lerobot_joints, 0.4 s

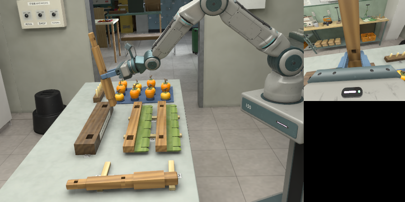R joints 16 45 -20 97 -11 -36 22, 717 -369 216, 85 -44 -29, -46 -89 0, 35. Torso joints 583. Base. Camera 955 916 581, -31 -88 -36, -94 35 -5
{"j1.pos": 15.7, "j2.pos": 45.3, "j3.pos": -20.1, "j4.pos": 97.2, "j5.pos": -11.3, "j6.pos": -35.6, "j7.pos": 22.1, "grip.pos": 31, "t1.pos": 583.0, "forward.pos": 0.0, "left.pos": 0.0, "turn_left.pos": 0.0}

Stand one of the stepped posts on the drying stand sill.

{"j1.pos": 26.0, "j2.pos": 54.0, "j3.pos": -17.7, "j4.pos": 88.5, "j5.pos": -19.6, "j6.pos": -50.9, "j7.pos": 25.9, "grip.pos": 22, "t1.pos": 583.1, "forward.pos": 0.0, "left.pos": 0.0, "turn_left.pos": 0.0}
